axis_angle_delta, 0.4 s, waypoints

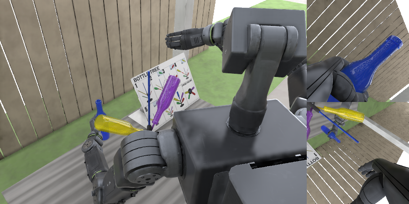R 503 1 542, 97 11 -22, -16 96 -24, 81, tips 13 -11 103, 18 89 104, 3 90 105, -10 90 102, -24 88 86. L 646 311 115, 68 -73 0, -73 -68 0, 33, tips 14 -18 103, 17 -74 107, 4 -53 105, -11 -64 102, -23 -75 91. Base. Camera -283 264 876, 79 -16 -60, -20 -98 1

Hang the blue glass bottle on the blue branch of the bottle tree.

right position: 0.0 0.0 0.0; thumb: 0.0 0.0 0.0; index: 0.0 0.0 0.0; middle: 0.0 0.0 0.0; ring: 0.0 0.0 0.0; little: 0.0 0.1 0.0
left position: 0.0 0.0 1.2; rotation: -0.90 0.43 -0.01 0.3; gripper: 2.0; thumb: 0.3 -3.4 -1.2; index: 0.0 1.4 0.1; middle: 0.0 1.6 -0.8; ring: 0.0 0.2 -0.1; little: 0.0 0.4 0.1
base: 0.0 0.0 0.0
